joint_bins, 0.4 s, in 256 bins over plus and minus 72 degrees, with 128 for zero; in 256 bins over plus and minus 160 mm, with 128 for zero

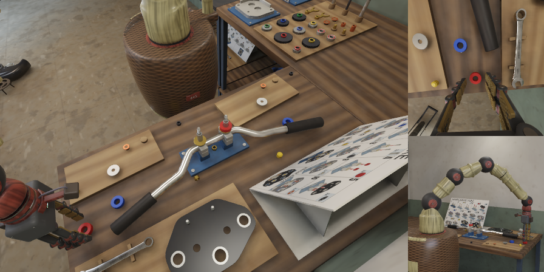R joints 41 43 15 76 0 46 50, 554 -458 891, -1 0 -100, 100 -2 -1, 50. Torso joints 252. Camera 807 -197 1422, -54 20 -82, 43 90 -7

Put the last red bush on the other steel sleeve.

128 129 129 128 128 126 128 97 128
